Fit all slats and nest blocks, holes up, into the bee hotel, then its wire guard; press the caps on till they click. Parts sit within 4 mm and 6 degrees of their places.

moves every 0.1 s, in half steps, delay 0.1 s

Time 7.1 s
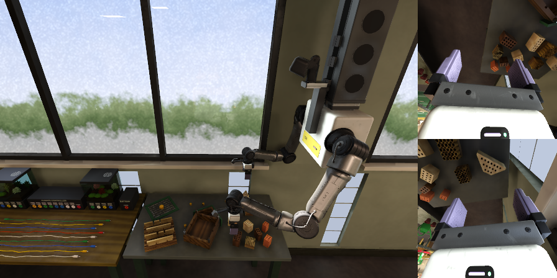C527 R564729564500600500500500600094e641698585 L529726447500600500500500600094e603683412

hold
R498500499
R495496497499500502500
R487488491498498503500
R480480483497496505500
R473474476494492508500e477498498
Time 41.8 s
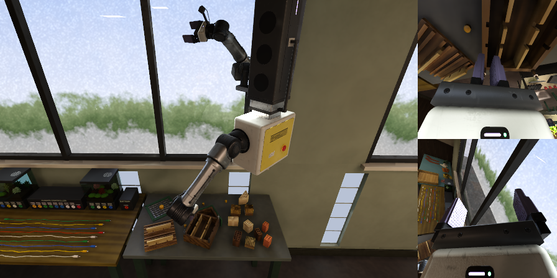C527 R468493549407501537529441575094e557543577 L463765495500600500587500451015e463676425

L409502496500538500500
L409506496500538500500
L408510498500538500500
L409514496500540500500
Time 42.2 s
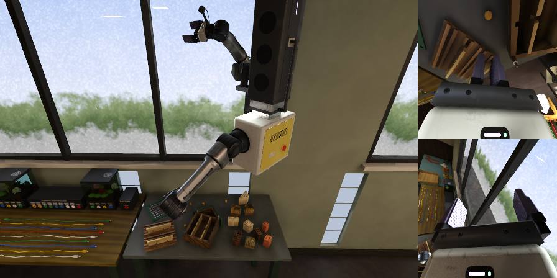C527 R468493549407501537529441575094e557543577 L444765494500600500571500429015e456672428

L410516495500540500500
L411518498500538500500
L414522497500536500500
L425530498500532503500
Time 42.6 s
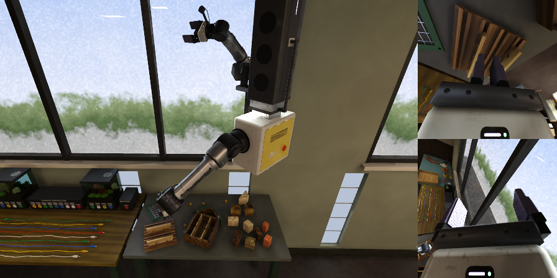C527 R468493549407501537529441575094e557543577 L423769493501600500545499411015e451672437

L441534497500526503500
L467534498500516500500
L487528501
L500516500
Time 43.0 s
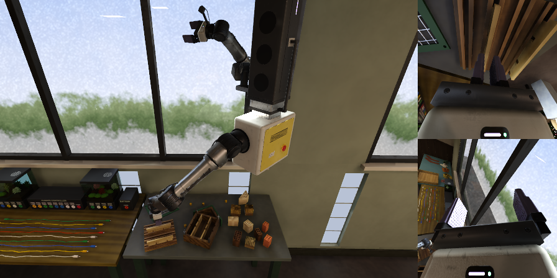C527 R468493549407501537529441575094e557543577 L412775492501600500531500405015e451676444

L501506498
L500500497499500502500
hold
hold
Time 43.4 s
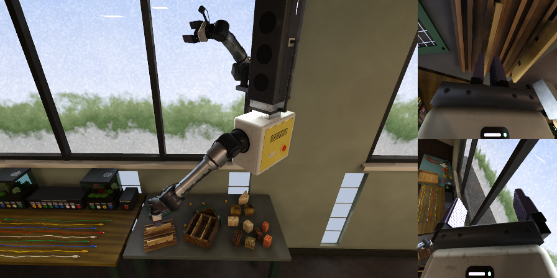C527 R468493549407501537529441575094e557543577 L412777492500600500531500405015e452677445

L502512501
L502524501
L502534501
L500534500
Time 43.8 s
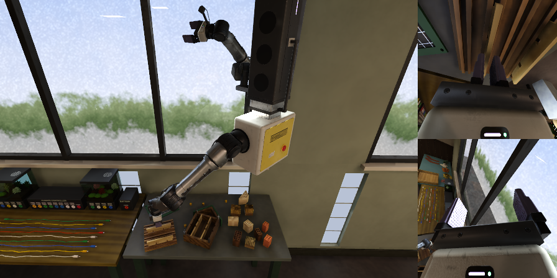C527 R468493549407501537529441575094e557543577 L412780492500600500531500405015e452679447

L500530500
L499522502
hold
L500502500
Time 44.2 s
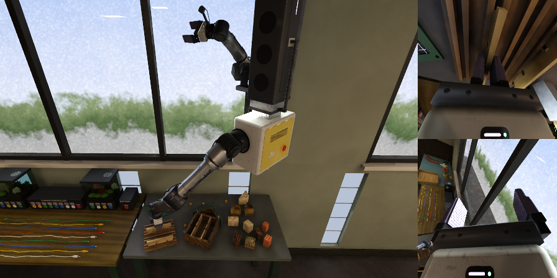C527 R468493549407501537529441575094e557543577 L412786492500600500531500405015e454683452

L500500500
L500502500500500500485
hold
hold
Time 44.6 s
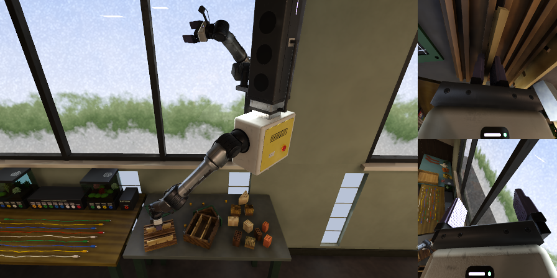C527 R468493549407501537529441575094e557543577 L412787492500600500531500405014e455683453

hold
hold
hold
L500496500
L500484500
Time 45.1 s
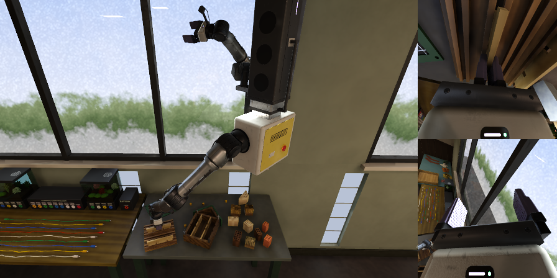C527 R468493549407501537529441575094e557543577 L412787492500600500531500405007e455683453

L501468498
L508442499500504500500
L518422498500506500500
L545418495500512500500
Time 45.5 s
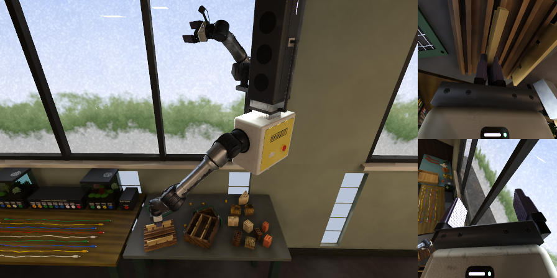C527 R468493549407501537529441575094e557543577 L413778492500600500529500404007e453679447

L572424495501518498500
L597444495501524498500
L607462495500528497500
L617482495500530497500
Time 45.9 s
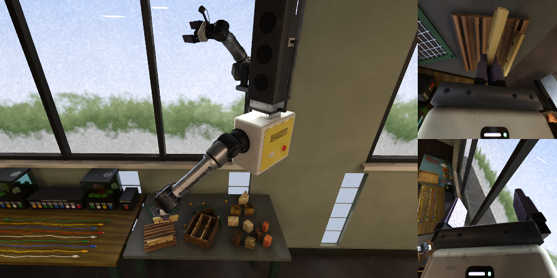C527 R468493549407501536529441575094e557543577 L429763491499600500515500401007e450667432

L616494492501530498500
L616502492500530500500
L617506495500530500500
L616510497500530500500
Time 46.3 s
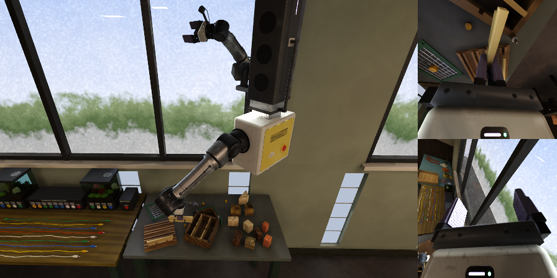C527 R468493549407501536529441575094e557543577 L453762490500600500493500400007e452665426

L615514494501530498500
L605520494500528500500
L592524495500524500500
L566528498498516499500
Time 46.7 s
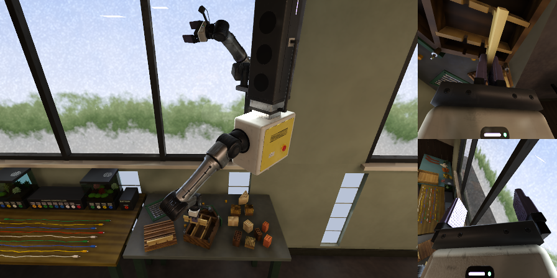C527 R468493549407501537529441575094e557543577 L476766489499600500473500404007e458671425

L538530498500510497500
L516528499
L504520498
L500510500
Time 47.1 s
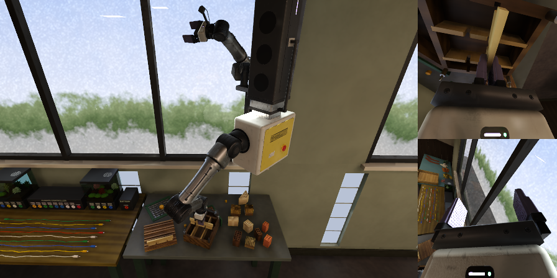C527 R468493549407501537529441575094e557543577 L484771489501600500467500406007e462677426

hold
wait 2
L500506500
L500512500
L502514501
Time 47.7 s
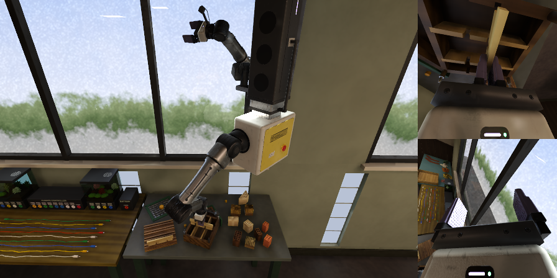C527 R468493549407501537529441575094e557543577 L484773489501600500467500406007e462677427

L500514500
L500516500
L500520500
L500522500
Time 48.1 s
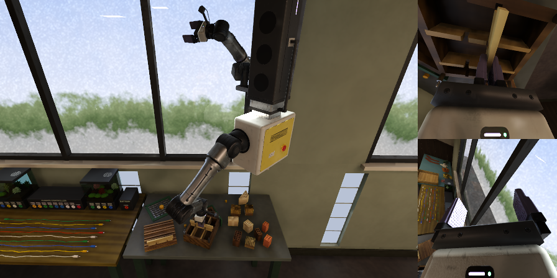C527 R468493549407501537529441575094e557543577 L484776489501600500467500406007e463679428

L500520500
L500516500
L500510500
L500506500
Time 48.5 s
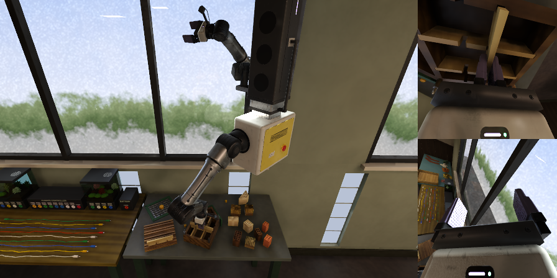C527 R468493549407501537529441575094e557543577 L484780489501600500467500406007e465681429

L500504500
L500506500
hold
L500502500
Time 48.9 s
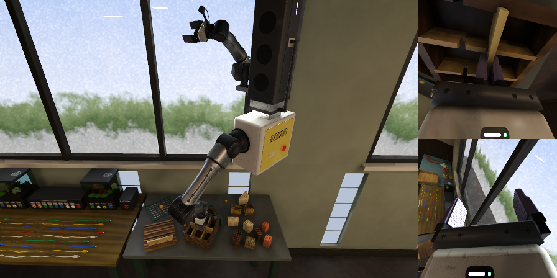C527 R468493549407501537529441575094e557543577 L484781489501600500467500406007e465682430

hold
hold
L500508500
L500516500
L500520500
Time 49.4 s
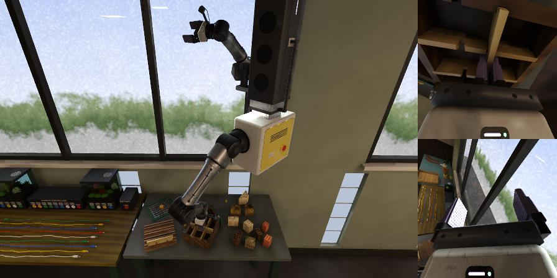C527 R468493549407501537529441575094e557543577 L484783489501600500467500406007e465682430

L500518500499500502510
L500512500499500502508
hold
hold
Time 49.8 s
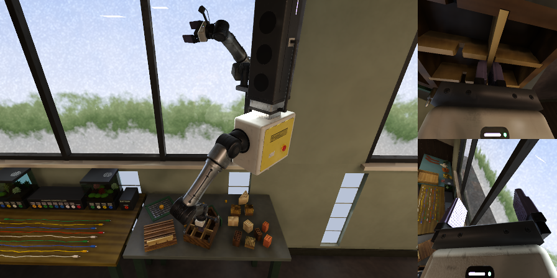C527 R468493549407501537529441575094e557543577 L484786489500600500467500406007e467684431

hold
hold
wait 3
L500484500
L500466500
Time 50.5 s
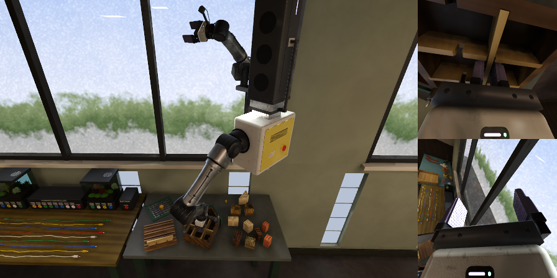C527 R468493549407501537529441575094e557543577 L484786489500600500467500406015e467684431

L496436499
L491414499501498498500
L471408492500492500500
L452416485500486500500
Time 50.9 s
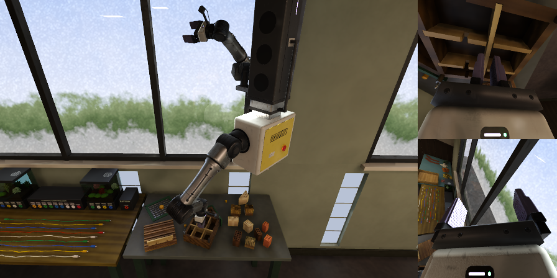C527 R468493549407501537529441575094e557543577 L483774489500600500467500406015e462678427

L429438479500480500500
L409460472500474500500
L400486468500470500500
L397504468500470500500
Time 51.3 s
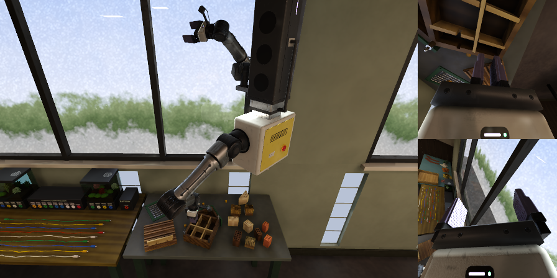C527 R468493549407501537529441575094e557543577 L469760484500600500481500402015e455664421

L397516468500470500500
L399520469500472500500
L400526468500472500500
L401528471500472500500
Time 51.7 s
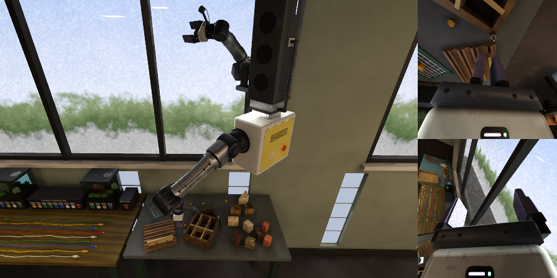C527 R468493549407501537529441575094e557543577 L448762477500600500502500400015e452658420

L403532470500472500500
L408536471500472503500
L424540475500478503500
L444542482500484500500
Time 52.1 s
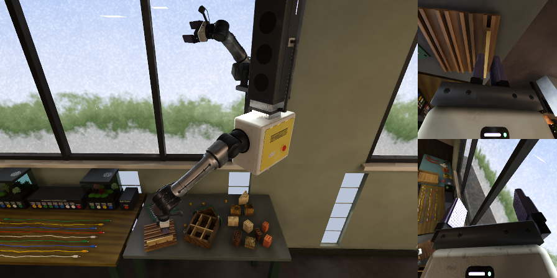C527 R468493549407501537529441575094e557543577 L428769471500600500523500403015e451661424

L470538491500490500500
L488528496
L500516500
hold
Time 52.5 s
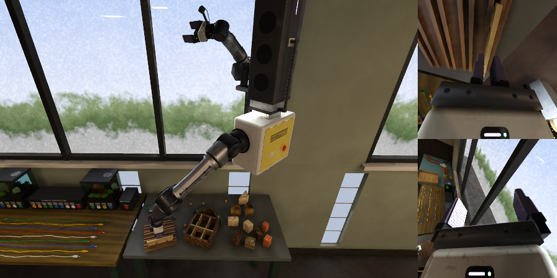C527 R468493549407501537529441575094e557543577 L420777468500600501531500405015e452667428

hold
hold
L500512497
L500524497
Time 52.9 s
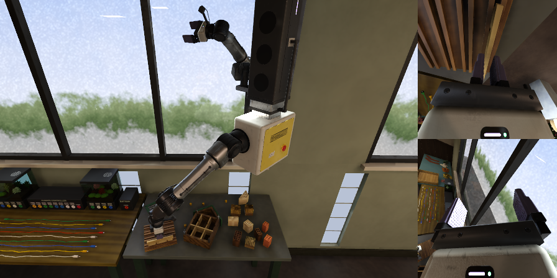C527 R468493549407501537529441575094e557543577 L420778469500600500531500405015e452668429

L500532500
L500534500
L500530500
L500522500500500500485
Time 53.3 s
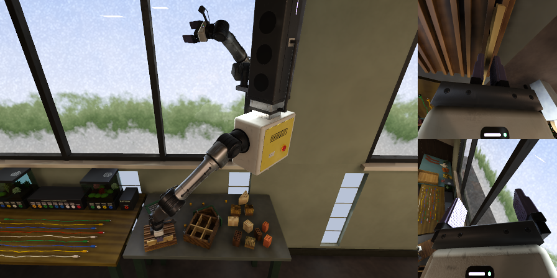C527 R468493549407501537529441575094e557543577 L420784468500600500531500405015e454672432

hold
L500504500
hold
hold
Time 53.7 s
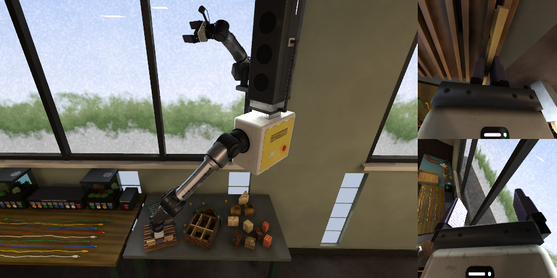C527 R468493549407501537529441575094e557543577 L420786468500600500531500405015e455675434

hold
L500496500
L500486500
L500470500
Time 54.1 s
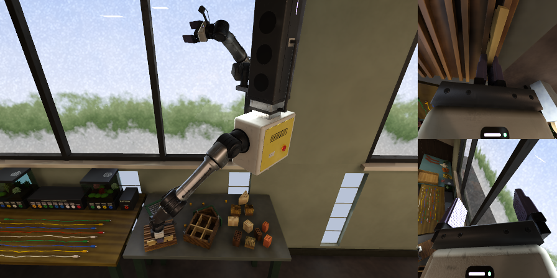C527 R468493549407501537529441575094e557543577 L420786468500600500531500405007e455675434

L502444501500498500500
L508420503500490500500
L525410510500474500500
L543416519498456499500
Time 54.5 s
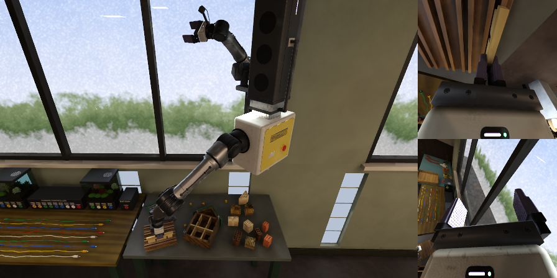C527 R468493549407501537529441575094e557543577 L420776469499600500533500406007e452666427

L556436525500442497500
L561458529501436498500
L565476529501434498500
L565486529500432500500
